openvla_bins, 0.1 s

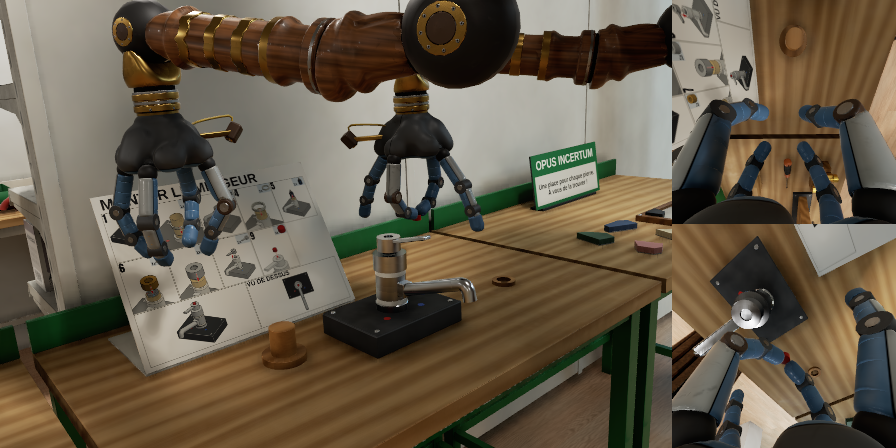R 141 -14 1030, 8 97 25, 66 -24 72, 9, tips 0 -13 163, 115 0 177, 0 15 163, -116 0 177. L -222 28 819, 7 97 24, 99 -4 -13, 65, tips 0 43 179, 43 0 178, 0 -42 179, -43 0 179. Base. Camera 427, -7 -97 -24

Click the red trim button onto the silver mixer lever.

117 130 118 128 124 128 0 128 128 128 128 128 128 128 128 128 128 128 128 128 128 128 128 128 128 85 128 128 128 128 128 128 128 128 128 128 128 128 128 128 128
